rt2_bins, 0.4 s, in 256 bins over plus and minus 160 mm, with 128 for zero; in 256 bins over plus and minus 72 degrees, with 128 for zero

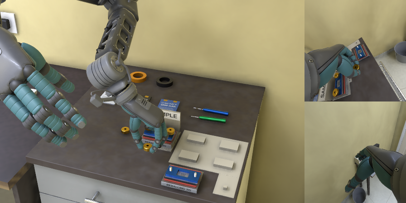R 571 -60 1243, 46 52 -72, 81 -58 10, 96, tips 15 -12 123, 21 106 124, 4 106 125, -13 107 122. L 402 296 874, 1 -1 -100, -91 -42 0, 17, tips 15 -30 125, 23 -61 125, 6 -62 125, -10 -43 56. Base. Camera 966 -362 1547, -54 65 -53, 77 64 -1

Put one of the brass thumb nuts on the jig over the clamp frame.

0 128 128 128 128 128 128 0 128 128 128 128 128 128 128 128 128 128 128 128 162 129 124 128 128 185 251 129 127 128 128 128 128 128 128 128 128 128 128 128 128 128
